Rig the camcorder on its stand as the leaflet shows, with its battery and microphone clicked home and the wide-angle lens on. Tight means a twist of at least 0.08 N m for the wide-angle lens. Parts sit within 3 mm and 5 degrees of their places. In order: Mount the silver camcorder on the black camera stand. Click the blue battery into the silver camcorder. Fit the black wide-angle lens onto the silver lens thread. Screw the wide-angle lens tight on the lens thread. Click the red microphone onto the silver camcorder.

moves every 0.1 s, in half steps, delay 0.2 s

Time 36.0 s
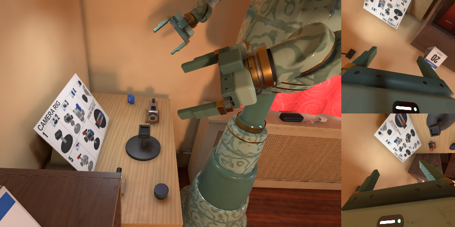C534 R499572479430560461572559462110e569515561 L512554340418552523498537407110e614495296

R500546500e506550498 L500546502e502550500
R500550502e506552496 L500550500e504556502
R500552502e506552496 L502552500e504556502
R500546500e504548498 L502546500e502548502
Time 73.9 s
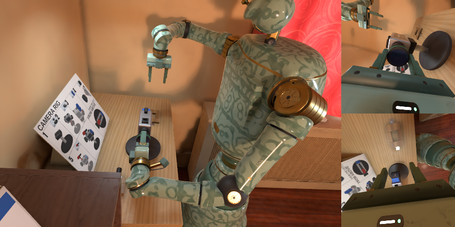C534 R497619481500600500600500505060e527568547 L490648410495500600503600501055e564634345

L500500498498500564500
L500500494
L500500492
L500500492500500502500
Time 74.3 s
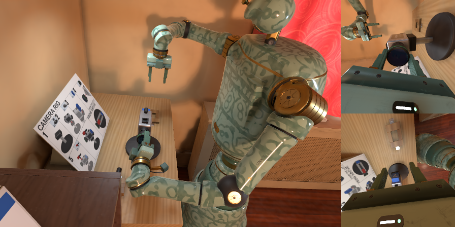C534 R497619481500600500600500505060e527568547 L490648410494499600464593499055e564634345

hold
L500500494
hold
L500500498
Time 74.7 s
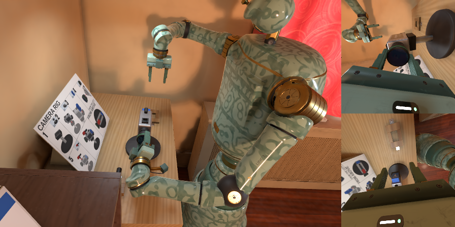C534 R497619481500600500600500505060e527568547 L490648410494499600463593498055e564634345

L500500502500500506500
L500500502499500542500
L500500502495498582500e502504508
L500500500495498602500
L500500500495498606500
L500500500495498606500
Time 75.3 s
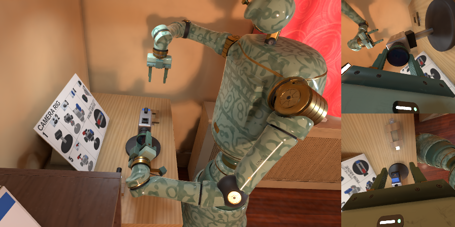C534 R497619481500600500600500505060e527568547 L490648410494499600430572497055e564634345

L500500502495498606500
L500500502495498606500
L500502502495498608500e504504506
L500502502495498608500
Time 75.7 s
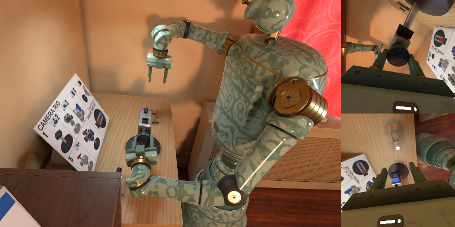C534 R497619481500600500600500505060e527568547 L490648410495499600400504495055e564634345

L500502502495498606500
L500502502497498606500
L500502502497498606500
L500502502497498606500
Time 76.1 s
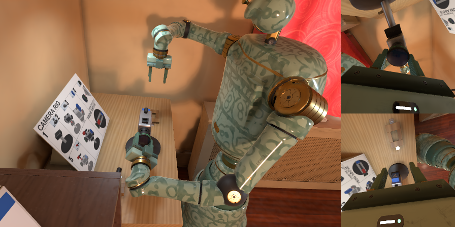C534 R497619481500600500600500505060e527568547 L490648410495500600426433496055e563634345

L500502500497498606500e504506506
L500502500497498608500
L498502502497498608500
L498502502497498606500
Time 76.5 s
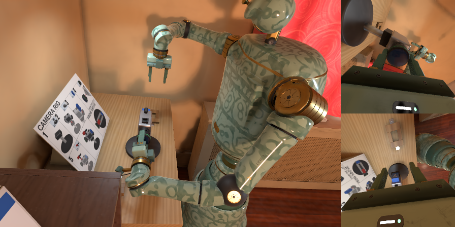C534 R497619481500600500600500505060e527568547 L490648410495500600493400500055e564634346

L498502500497498606500
L498500500497498606500
L498500500497498606500
L498500500497500606500e500504508
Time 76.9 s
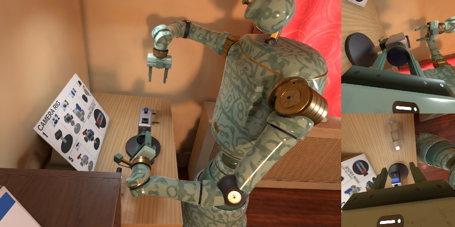C534 R497619481500600500600500505060e527568547 L490648410495500600565424504055e564634345

L498500500497500608500
L498500500497500608500
L498500500497500606500
L498500500495498606500
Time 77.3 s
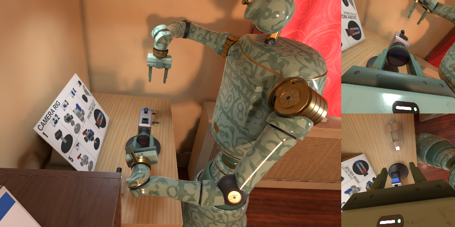C534 R497619481500600500600500505060e527568547 L490648410495500600599491505055e564635346

L498500500495498600510
L498500500498500564500
L500500500499500524500
hold
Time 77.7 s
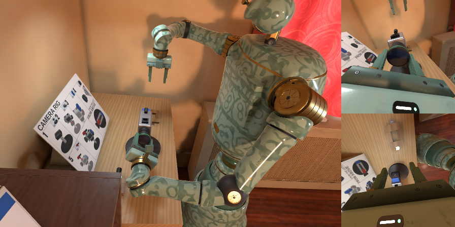C534 R497619481500600500600500505060e527568547 L490648410495499600581559505065e563634346

L502498500500498492500
L500498500503500456500e504502506
L500500500505500414500
L502500502505500392500
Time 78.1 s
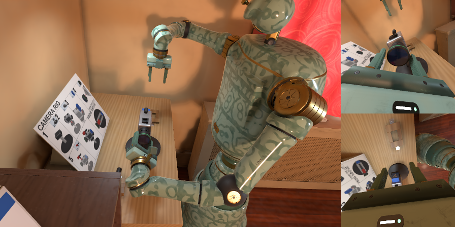C534 R497619481500600500600500505060e527568547 L490648410494499600581558505065e564634346

L502500500505500388500
L502500500505502388500
L500500500505502388500e498500504
L500498500505500390500
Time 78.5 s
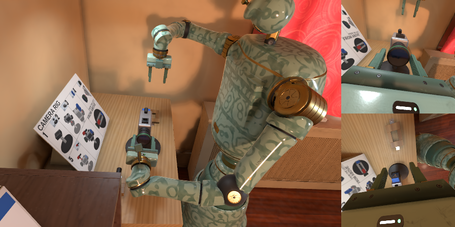C534 R497619481500600500600500505060e527568547 L490648410494499600599486506065e564634346

L502498500505500390500
L502500500505500388500
L500500500505500388500
L500498500505500388500e500500504
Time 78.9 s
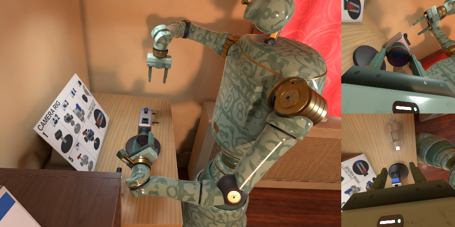C534 R497619481500600500600500505060e527568547 L490648410494499600559419503065e564634346

L500498500505502388500
L502500500505502388500
L500500500505500390500
L500498500505500390500
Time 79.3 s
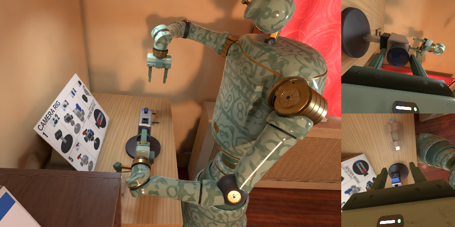C534 R497619481500600500600500505060e527568547 L490648410495499600482402498065e564634346

L502498500505500388500
L502498500505500388500e502502502
L500500500505500388500
L500500500505502388500
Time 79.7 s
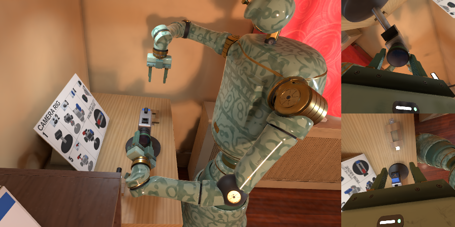C534 R497619481500600500600500505060e527568547 L490648410494499600417445495065e564634346

L502500500505502388500
L502498500505500390500e502502502
L502498500505500390500
L500498500507500388500
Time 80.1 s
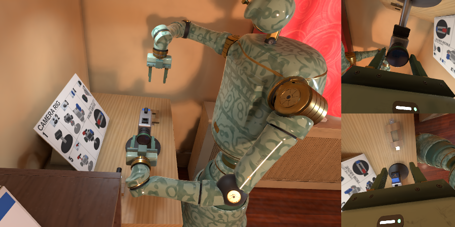C534 R497619481500600500600500505060e527568547 L490648410494500600403522495065e564634346

L500500500507500388500
L500500500505502388500
L502500500505502388500e498502500
L500498500505500388500
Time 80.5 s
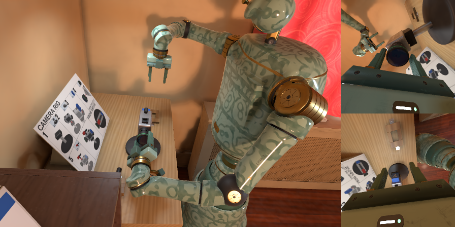C534 R497619481500600500600500505060e527568547 L490648410494499600448585498065e564634345

L502498500505500396500
L500498498504500434500
hold
L500500500500500496500
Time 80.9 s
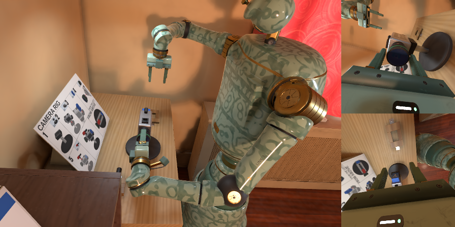C534 R497619481500600500600500505060e527568547 L490648410494500600521598502065e564634345

hold
hold
L502498500500500500497
hold
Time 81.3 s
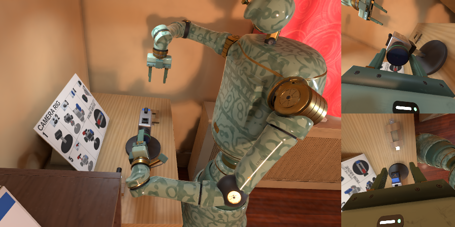C534 R497619481500600500600500505060e527568547 L490648410494500600525597502065e564634345

L502500500500500500497
hold
L500500500500500500497
hold
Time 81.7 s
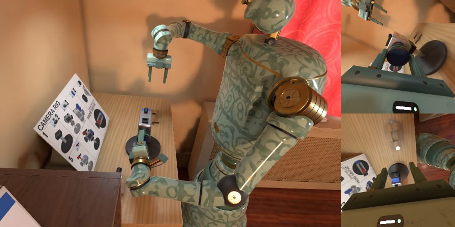C534 R497619481500600500600500505060e527568547 L490648410494500600526597502059e564634345

L500500500500500500497
hold
L502500500500500508500
L502500500499500546500
L502500500495500586500
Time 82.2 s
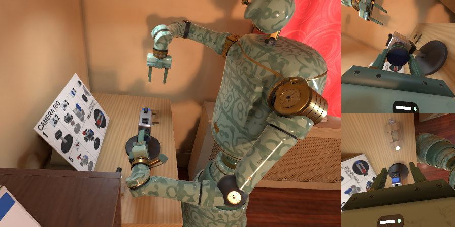C534 R497619481500600500600500505060e527568547 L490648410494499600524597502056e564634345

L502500500495500608500e500502506
L502500500495500612500
L502502500495498612500
L500502500495498612500
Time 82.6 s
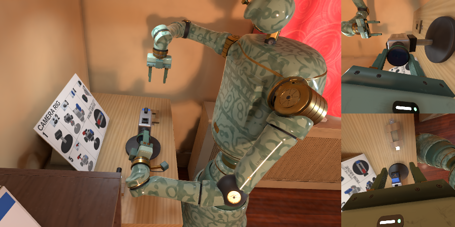C534 R497619481500600500600500505060e527568547 L490648410495499600456590498056e564634346

L500502500493500612500
L500502500493500612500
L500502500493498612500e502504504
L500502500495498612500
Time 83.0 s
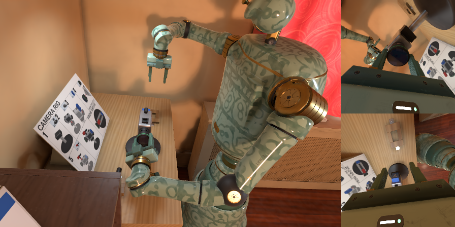C534 R497619481500600500600500505060e527568547 L490648410495499600405531495056e563634345

L500502500495498612500
L500502500493498612500
L498502500493498612500
L498502498495498612500
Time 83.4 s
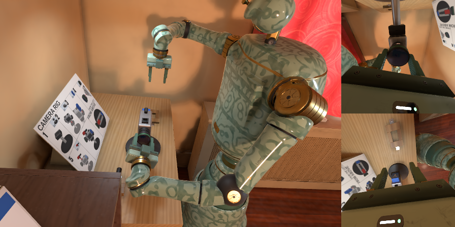C534 R497619481500600500600500505060e527568547 L490648410495499600412453495056e564634346

L500500498495498612500e502504506
L500500498495498612500
L500500498495498612500
L500500498495498612500
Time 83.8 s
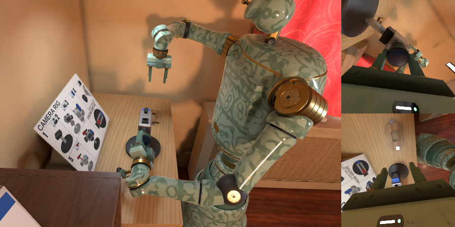C534 R497619481500600500600500505060e527568547 L490648410495499600473404498056e564634346

L500500498495498612500
L500500498495498612500
L500502498495498612500
L500502498495498610500e502504506
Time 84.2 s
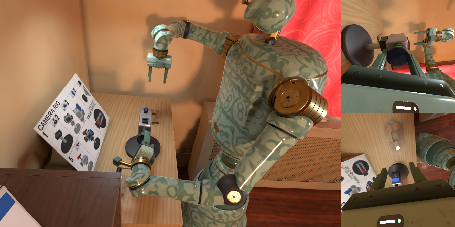C534 R497619481500600500600500505060e527568547 L490648410495499600551414502055e564634346

L500502498495500610500
L500502498495500612500
L500502498495498612500
L500502498495498612500
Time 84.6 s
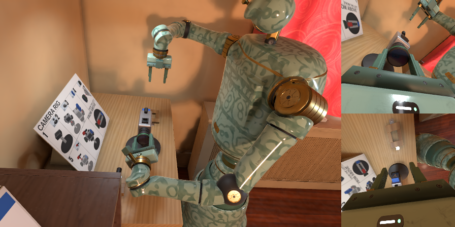C534 R497619481500600500600500505060e527568547 L490648410495499600597477505055e564634346

L500502498493498612500
L500500498493498604509
L500500498496500568500
L500498500499500520500
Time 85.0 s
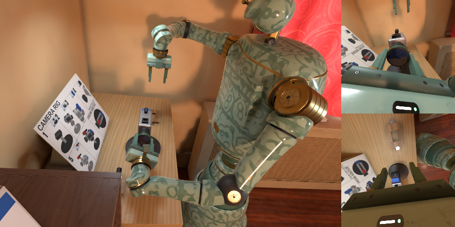C534 R497619481500600500600500505060e527568547 L490648410494500600585552505065e564634346

L500498500503500460500e500504506
L500498500505500414500
L500500500505500392500
L500500500505500388500
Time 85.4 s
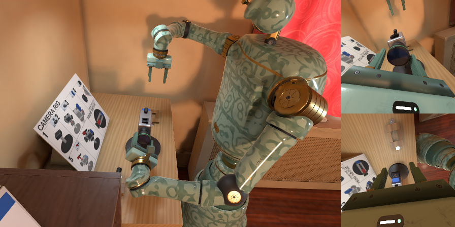C534 R497619481500600500600500505060e527568547 L490648410494499600593536506064e564634346

L502500500505502388500
L502498500505502388500e500502504
L500498500505500388500
L500498502505500388500
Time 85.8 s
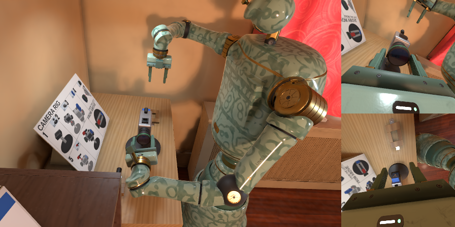C534 R497619481500600500600500505060e527568547 L490648410495499600590458504064e564634346

L502500500505500388500
L502500500505500388500
L502500500505500388500
L500498500505500390500e500500504
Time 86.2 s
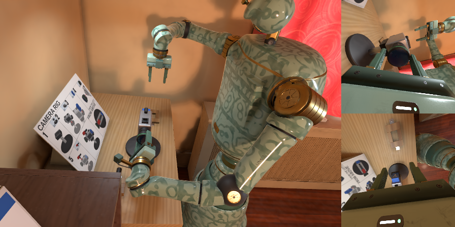C534 R497619481500600500600500505060e527568547 L490648410494499600541409502064e564634346

L500498500505500390500
L502500500505502388500
L502500500505502388500
L500498500505500388500
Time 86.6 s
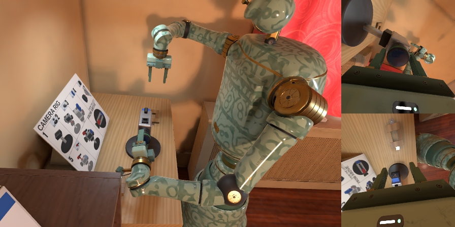C534 R497619481500600500600500505060e527568547 L490648410494499600454411497064e564634346

L500498500505500388500e502502502
L500500500505500388500
L500500500505500388500
L502498500505502388500
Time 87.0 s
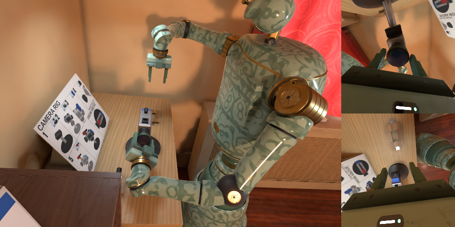C534 R497619481500600500600500505060e527568547 L490648410494500600404472494064e564634346

L502498500507502390500
L500500500505500390500e502502504
L500500500505500388500
L502498500505500388500
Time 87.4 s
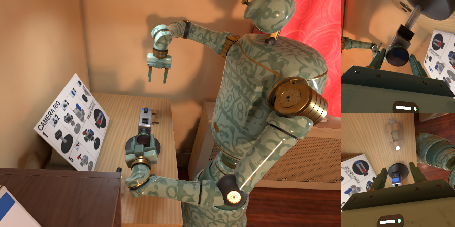C534 R497619481500600500600500505060e527568547 L490648410494499600413550495064e564634346

L502498500505502388500
L500500500505502388500
L500500500505500388500
L502500500505500396500e504504504
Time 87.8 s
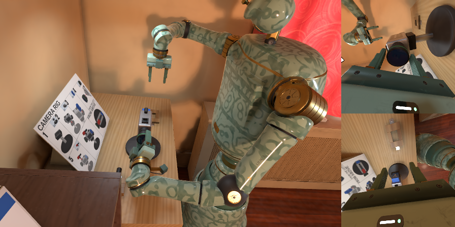C534 R497619481500600500600500505060e527568547 L490648410495500600476597499064e563634345

L502498500504500434500
hold
L500498500500500496500
hold
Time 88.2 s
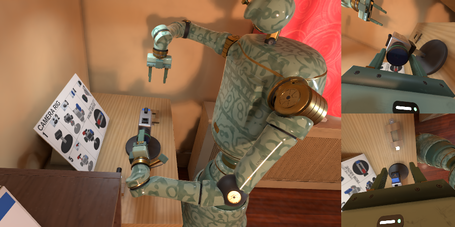C534 R497619481500600500600500505060e527568547 L490648410494499600525597502064e564634346

hold
L502500500500500502497
hold
L500500500500500500497
L500498500
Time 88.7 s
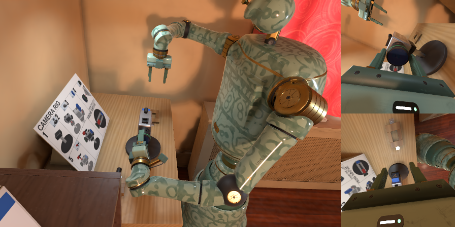C534 R497619481500600500600500505060e527568547 L490648410494500600525597502061e564634346

L500498500500500500497
hold
L502500500500500500497
hold
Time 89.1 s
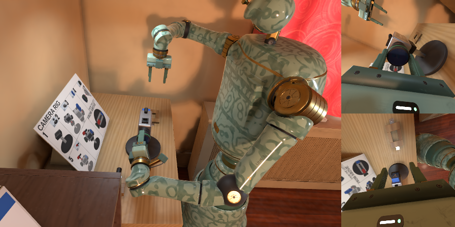C534 R497619481500600500600500505060e527568547 L490648410494499600525597502056e564634346

L502500500500500508500
L502500500499500544500
L502500500495500584500
L502500500495500608500
L502500500495500614500
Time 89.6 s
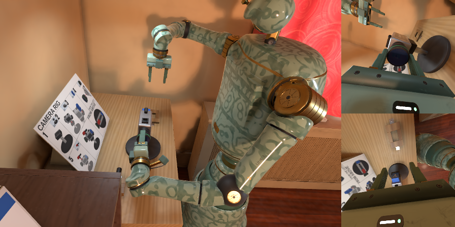C534 R497619481500600500600500505060e527568547 L490648410495499600496600500056e564634345

L502502500495498612500
L502502500495498612500
L500502500495498612500e502502506
L500502500493500612500
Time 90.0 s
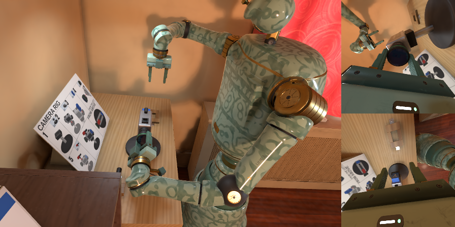C534 R497619481500600500600500505060e527568547 L490648410494499600425566496056e564634345

L500502500493498612500
L500502498493498612500
L500502498493498612500
L500502498493498612500e502504504
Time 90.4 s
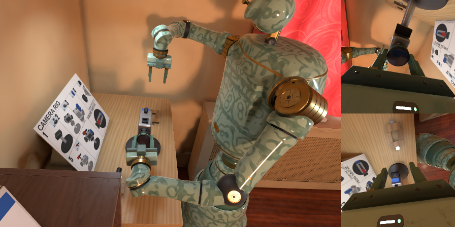C534 R497619481500600500600500505060e527568547 L490648410495499600401491495056e564634346

L498502498495498612500
L498502498495498612500
L498502498495498612500
L498502498495498612500
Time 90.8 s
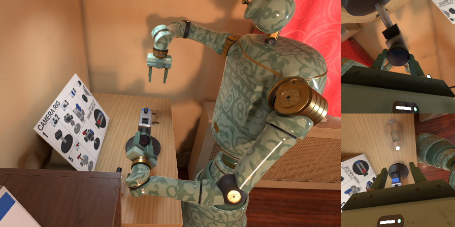C534 R497619481500600500600500505060e527568547 L491648410495499600437422496056e564634346

L498502498495496612500
L498502498495496614500
L498500498495498614500e504504506
L498500498495498612500
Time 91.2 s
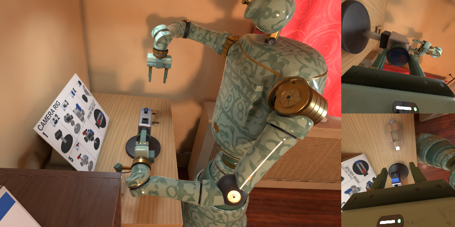C534 R497619481500600500600500505060e527568547 L491648410495499600513401500056e564634345

L498500498495498612500
L498500498495498612500
L498500498495498612500
L498500498495498612500
